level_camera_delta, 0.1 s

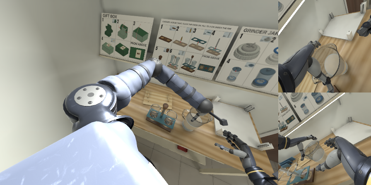R 455 551 133, -56 37 74, 80 0 61, 89, tips 15 -5 124, 21 99 125, 4 98 125, -12 99 122, -27 95 107. L 408 583 288, 0 100 0, -82 0 -57, 96, tips 13 36 105, 21 -130 107, 4 -131 108, -13 -131 105, -31 -124 85. Base. Head 55 50. Camera 775, 0 76 64, 100 0 0

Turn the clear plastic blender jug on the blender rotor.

R500500500500500500499t500500500i500499500m500500500r500499500l499503498 L500498500500500500500t505503497i500500500m500500500r500500499l500499499 B500500500 E499500
